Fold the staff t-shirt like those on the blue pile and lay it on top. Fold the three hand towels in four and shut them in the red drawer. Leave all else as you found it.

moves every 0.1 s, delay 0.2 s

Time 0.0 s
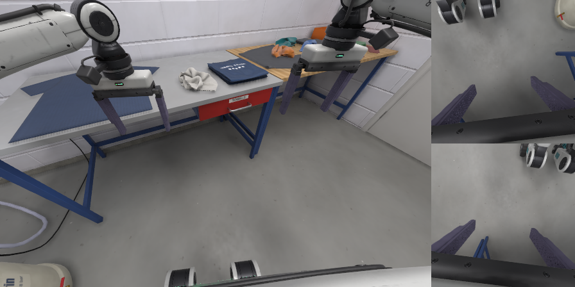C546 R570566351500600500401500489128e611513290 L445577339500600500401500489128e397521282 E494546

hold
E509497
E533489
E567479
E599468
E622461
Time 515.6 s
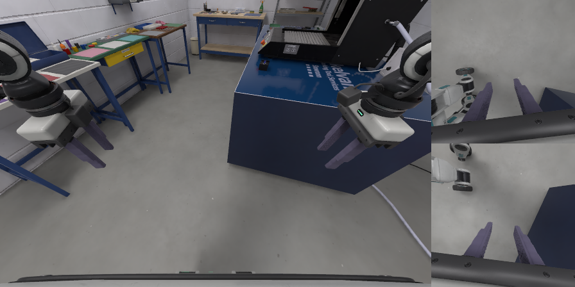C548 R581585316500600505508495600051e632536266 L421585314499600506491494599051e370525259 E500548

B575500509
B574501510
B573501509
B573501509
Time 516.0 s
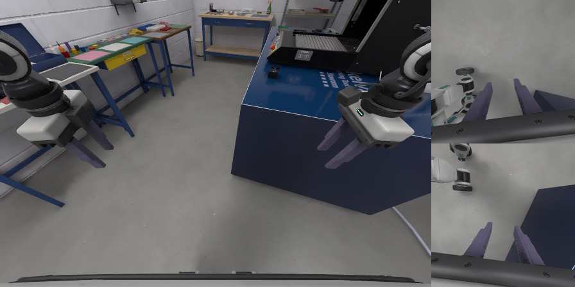C548 R581585316500600505508495600051e632536265 L421585314499600506491494599051e370525259 E500548

B572500509
B571500509
B569501509
B568501509
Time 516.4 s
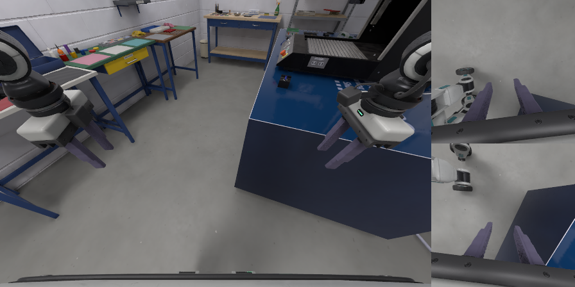C548 R581585315500600505508495600051e632536265 L421585314500600506491494599051e370525259 E500548

B566501508
B565500508
B563500508
B561500508
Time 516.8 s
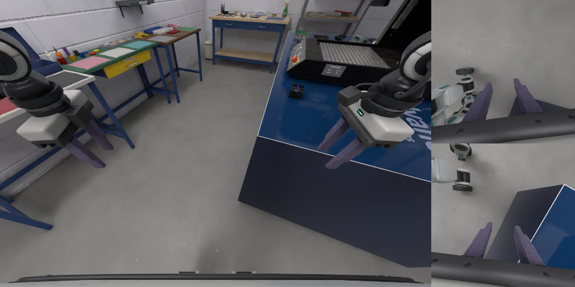C548 R581585315500600505508495600051e633536261 L421585314500600506491494599051e370525256 E500548

B559501507
B557501507
B554500507
B552500507
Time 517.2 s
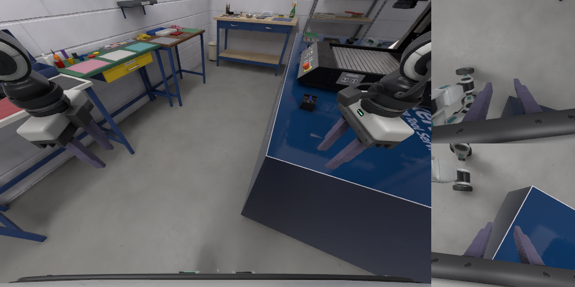C548 R581585316500600505508495600051e632536264 L421585314499600506491494599051e370525258 E500548

B549500506
B546500505
B544500505
B541500505
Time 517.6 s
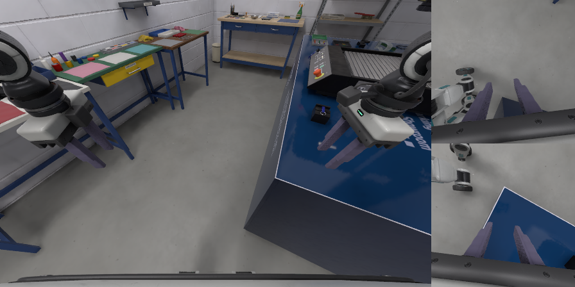C548 R581585316500600505508495600051e633536261 L421585314499600506491494599051e370525256 E500548

B538500505
B535501505
B532501504
B529500504
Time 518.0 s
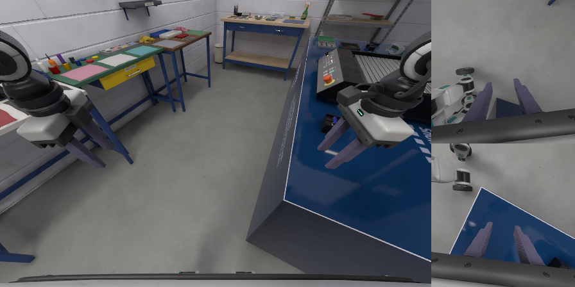C548 R581585316500600505508495600051e632536263 L421585314499600505491494599051e370525257 E500548

B526500503
B523500503
B519500502
B515500502
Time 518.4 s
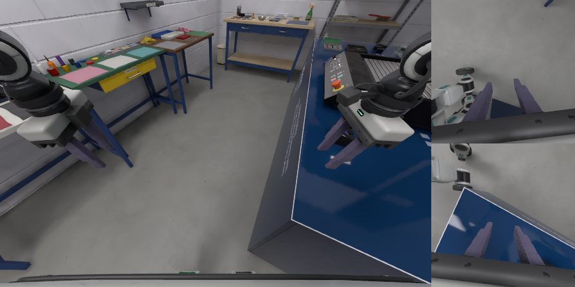C548 R581585315500600505508495600051e633536261 L421585314499600505491494599051e370525256 E500548

B512500502
B509500501
B506500500
hold
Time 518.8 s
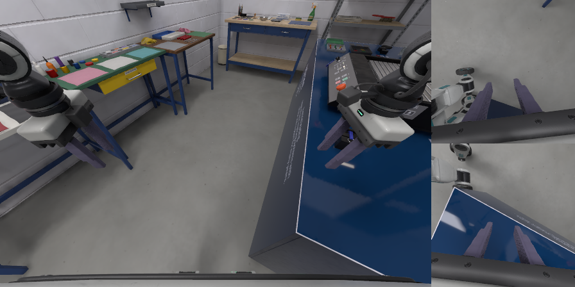C548 R581585316500600505508495600051e633536261 L421585314500600506491494599051e370525256 E500548

B501500500
B502500500
B504500500
B506500500
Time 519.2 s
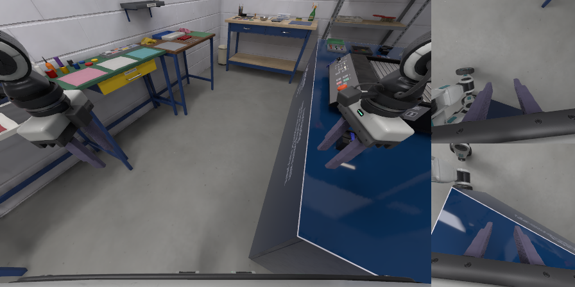C548 R581585316500600505508495600051e633536261 L421585314499600506491494599051e370525256 E500548

B507500500
B508500499
B509500499
B510500499
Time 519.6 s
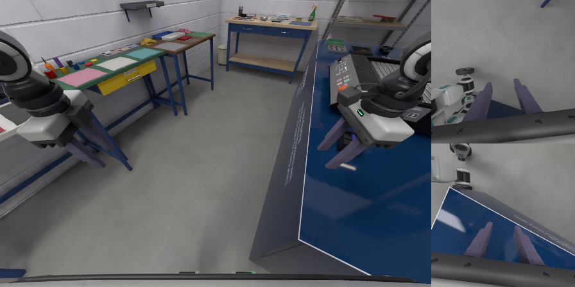C548 R581585316500600505508495600051e633536261 L421585314499600506491494599051e370525256 E500548

B510500500
B510500500
B510500499
B509500499
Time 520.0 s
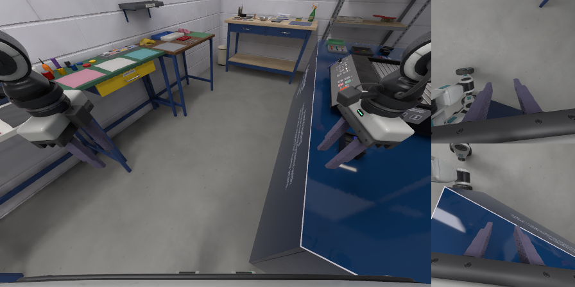C548 R581585316500600505508495600051e633536261 L421585314499600506491494599051e370525256 E500548

B508500499
B507500499
B506500500
B505500500
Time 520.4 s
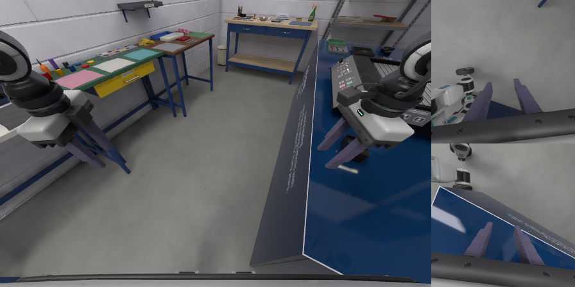C548 R581585316500600505508495600051e633536261 L421585314500600506491494599051e370525256 E500548

B503500500
hold
hold
hold
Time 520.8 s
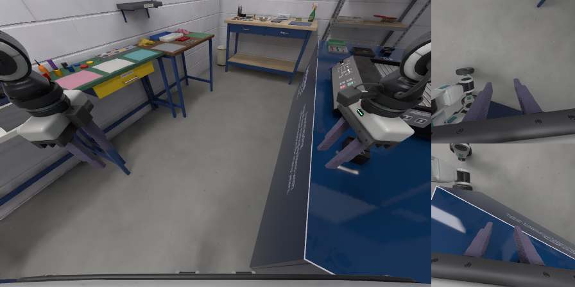C548 R581585315500600505508495600051e633536261 L421585314499600505491494599051e370525256 E500548

hold
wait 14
B496500505
B488500516
B479499530
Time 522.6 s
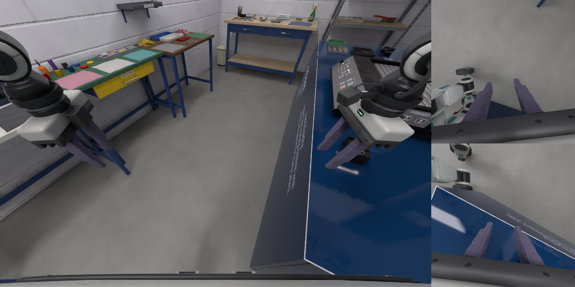C548 R581585316500600505508495600051e633536261 L421585314499600506491494599051e370525256 E500548

R499499499 L499499498 B470499542
L499500498 B462498553
B456498562
R499499499 B451497568
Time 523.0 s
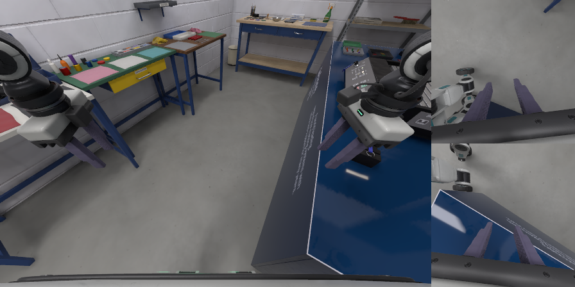C548 R581585316500600505508495600051e632536261 L421585314499600505491495599051e370524256 E500548

L500499499 B448497572
B448496574
L500499500 B449496573
B451497569
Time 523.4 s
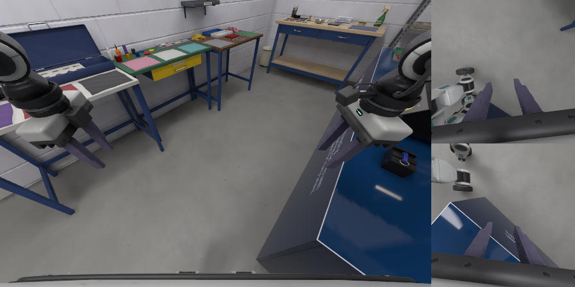C548 R581585316500600505508495600051e633536261 L421585314500600505491494599051e370525255 E500548

B455497563
B461498555
B468499545
R501501501 B477499533
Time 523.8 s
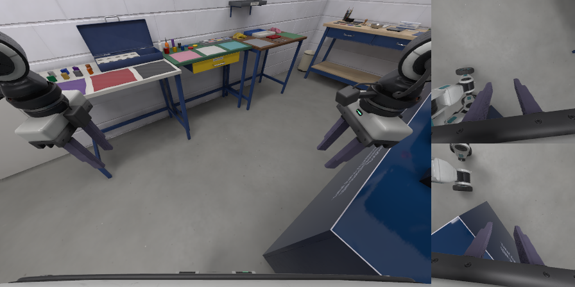C548 R581585316500600505508495600051e633536262 L421585314500600506491494599051e370525255 E500548

L501501501 B486499520
B496500508
R501501500 L502501502 B505500501
B514500499
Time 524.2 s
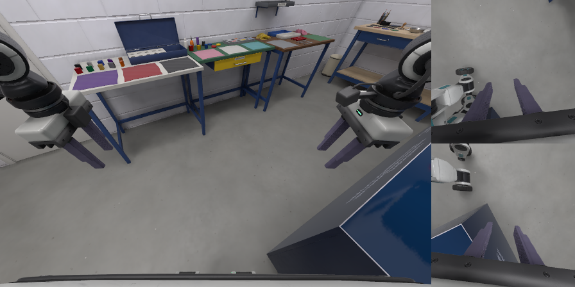C548 R581585316501600505508495600051e633536262 L421585314500600506491494599051e370525256 E500548

B523500500
L499500501 B532500500
B540500500
B547500500
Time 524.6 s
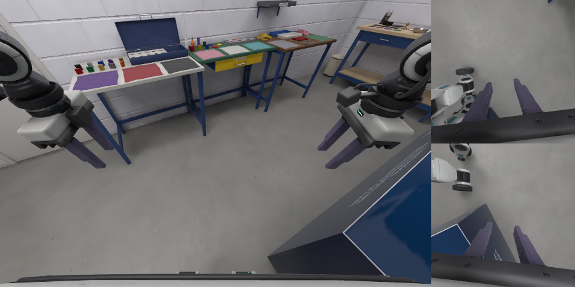C548 R581585316500600506508494600051e633536261 L421585314499600506491494599051e370525256 E500548

B553500500
B558500500
B563500500
B566500500
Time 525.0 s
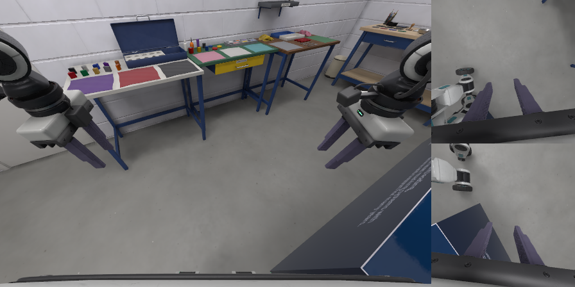C548 R581585316500600505508495600051e633536261 L421585314499600506491494599051e370525256 E500548

B568500500
B568500500
B567500500
B565500500
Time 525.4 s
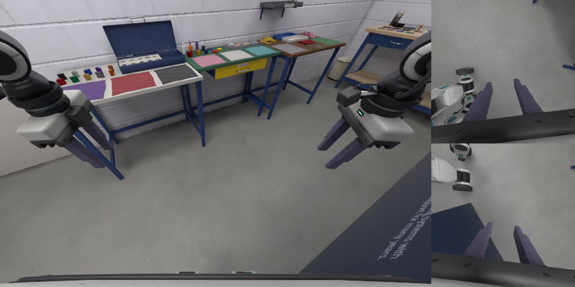C548 R581585315500600505508495600051e633536265 L421585314499600506491494599051e370525260 E500548

B562500500
B558500500
B552500500
B546500500
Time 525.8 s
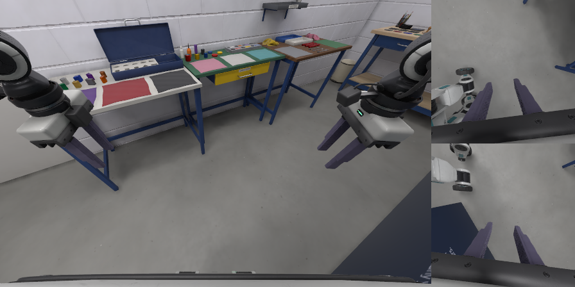C548 R581585315500600505508495600051e633536261 L421585314499600505491495599051e370525256 E500548

B539500500
B530500500
B521500500
B513500500
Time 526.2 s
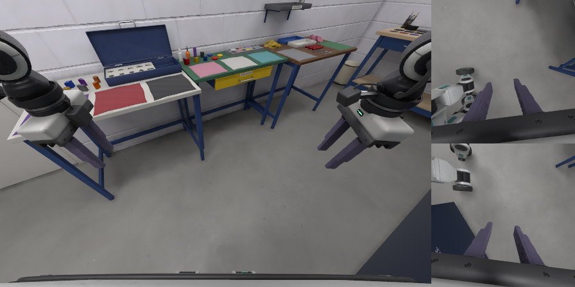C548 R581585315500600505508495600051e633536261 L421585314499600505491495599051e370525255 E500548

B505500499
B504500497
B508500494
B514500491
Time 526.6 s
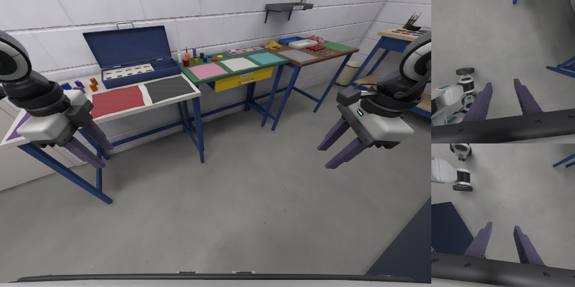C548 R581585315500600505508495600051e633536261 L421585314500600505491495599051e370525256 E500548

B520500487
B526500483
B531500479
R501501501 L501501501 B536499476
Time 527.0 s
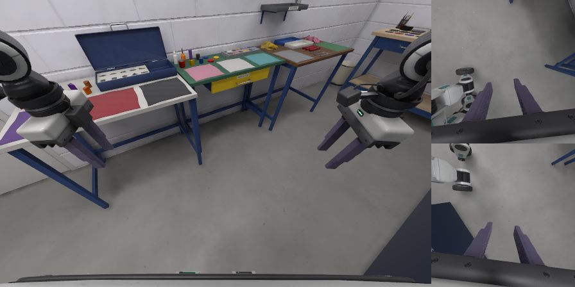C548 R581585316500600505508495600051e633536261 L421585314500600506491494599051e370525256 E500548

B541499473
R501500500 B545499470
L500500501 B548499467
R500500500 B552498465
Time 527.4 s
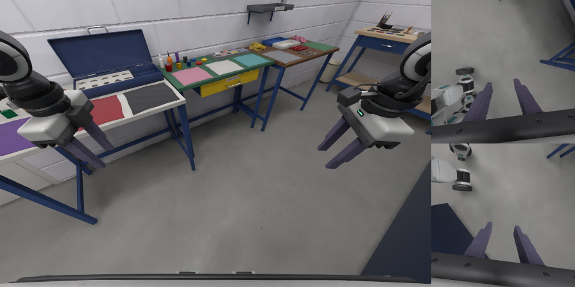C548 R581585316500600506508494600051e633536261 L421585314500600506491494599051e370525256 E500548

B556498462
B560498460
B563497458
B565497456
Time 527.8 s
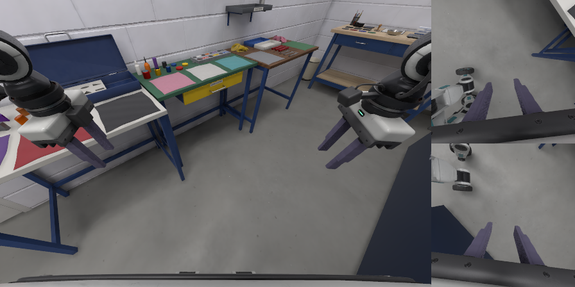C548 R581585315500600505508495600051e633536262 L421585315499600506491494599051e371525262 E500548

B568497454
B570497453
B571497452
L501500500 B572497451
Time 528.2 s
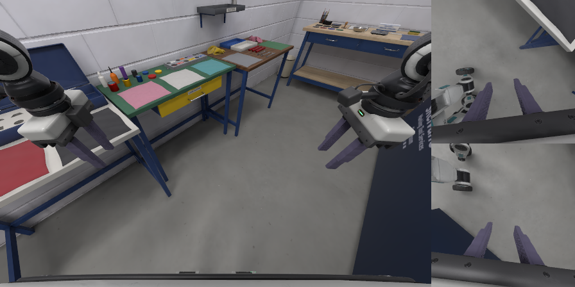C548 R581585315500600505508495600051e634536262 L421585315500600506491494599051e371525263 E500548

B572497451
B573496451
B573496451
B572497451
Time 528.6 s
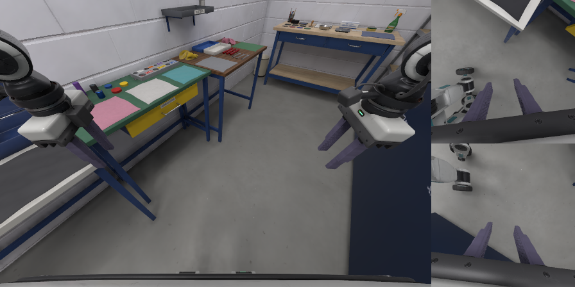C548 R581585315500600505508495600051e634536262 L421585314500600505491495599051e371524263 E500548

B571497452
B570497453
B568497454
B565497455
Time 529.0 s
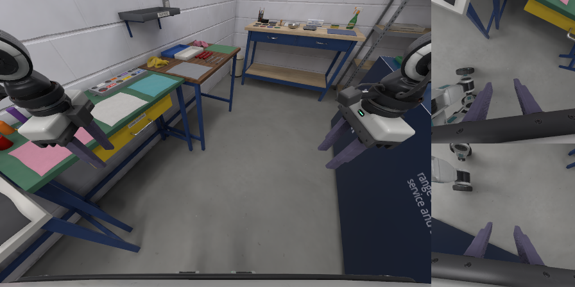C548 R581585315500600505508495600051e633536261 L421585314500600505491495599051e371524256 E500548

B563498457
B560498460
B557498462
B553498464
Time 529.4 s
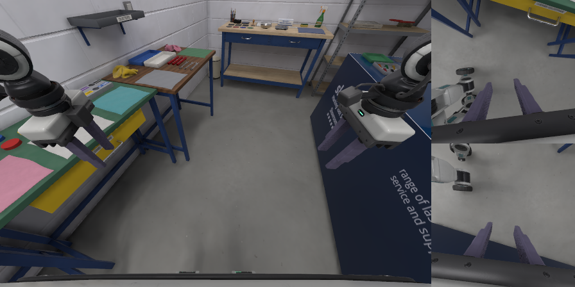C548 R581585315500600505508495600051e633536261 L421585314499600505491495599051e370524256 E500548

B549499466
B545499470
B541499473
B536499476
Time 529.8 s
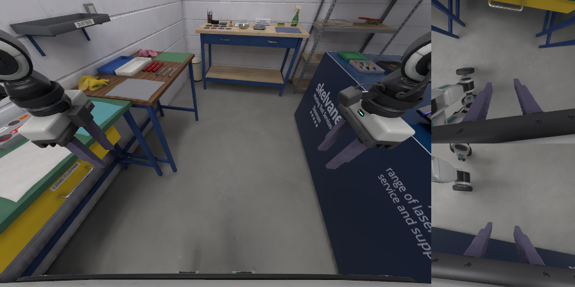C548 R581585315500600505508495600051e633536260 L421585314499600505491495599051e370524256 E500548

B531499479
B526499482
R499500500 L499500499 B520500486
B515500490
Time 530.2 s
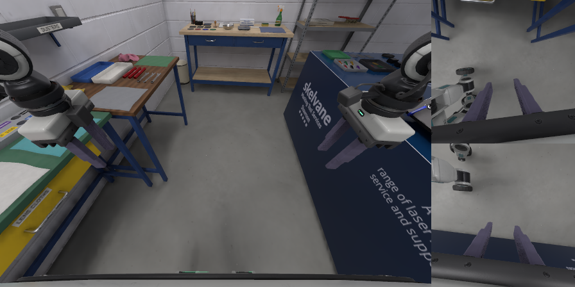C548 R581585315500600505508495600051e633536260 L421585314499600505491495599051e370524256 E500548

B510500493
hold
B504500499
R500499499 B510500500
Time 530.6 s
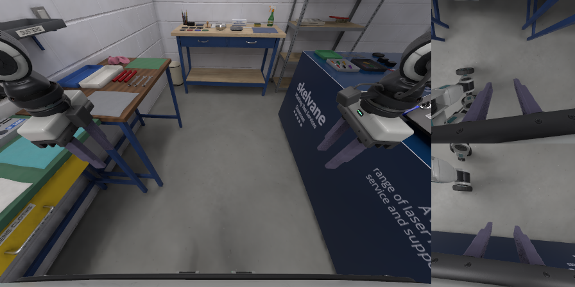C548 R581585316500600505508495600051e633536261 L421585314499600505491495599051e370525256 E500548

B518500500
B526500500
L500500501 B534500500
B542500500
